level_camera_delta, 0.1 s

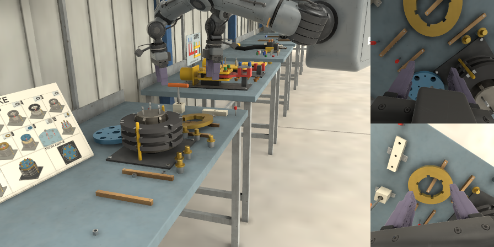R 108 302 1551, -7 100 -2, 31 0 -95, 64. L -107 302 1481, 7 100 2, 31 0 -95, 64. Base. Camera 523, -1 32 95, 100 3 0

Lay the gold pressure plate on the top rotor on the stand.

R501529508499498498500 L501523504499499499500 B500500500
